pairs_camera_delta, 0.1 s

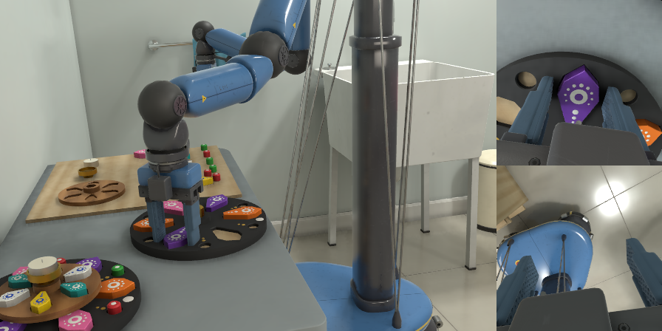R -133 -223 1848, 6 95 30, 14 -30 94, 94. L -122 117 919, 6 95 30, -94 -5 33, 54. Base. Camera 1207, -6 -95 -30

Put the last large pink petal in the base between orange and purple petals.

R: position x=+0 y=+0 z=+0 | L: position x=-1 y=-13 z=-4 rotation rx=+0.0 ry=+0.0 rz=+0.1 | base forward=+0 left=+0 turn_left=+0.0
